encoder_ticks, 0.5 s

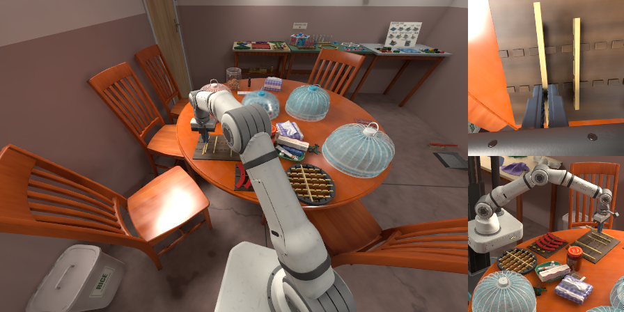R joints -44 48 62 0 70 31, 554 474 61, 0 1 -100, 21 -98 -1, 5. Torso joints 325. Camera 1 172 597, 66 18 -73, 26 -96 0
1551,2595,2751,2053,2843,2403,5,325

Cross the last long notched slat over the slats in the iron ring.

1620,2398,3092,2085,2688,2315,0,325
